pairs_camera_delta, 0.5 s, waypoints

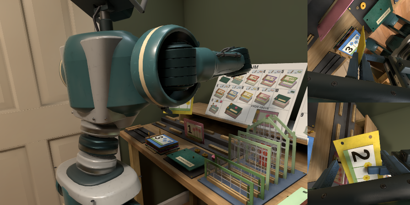R 84 -4 953, 39 30 87, 15 -95 27, 94. L 144 -17 969, -30 93 -19, -40 -31 -87, 5. Base. Camera 409, -7 -98 -20

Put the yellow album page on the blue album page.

R: position x=+8 y=+5 z=+19 rotation rx=+0.3 ry=-0.2 rz=+0.2 grip=-40 | L: position x=+0 y=+0 z=+1 grip=-5 | base forward=+0 left=+0 turn_left=+0.0
